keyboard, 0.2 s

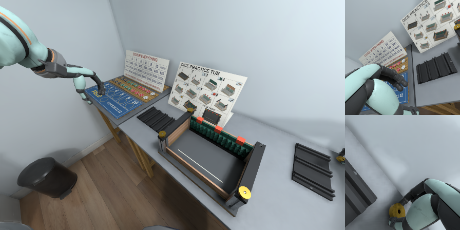R 725 501 244, 0 100 0, 57 0 82, 13, tips 13 21 104, 13 58 105, 5 36 55. L -256 195 318, 0 100 0, -20 0 -98, 40, tips 13 -13 105, 20 -65 106, 6 -66 106. Base. Camera 518, -2 67 74, 100 3 0

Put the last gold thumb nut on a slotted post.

R> a4 r15 q1 x13
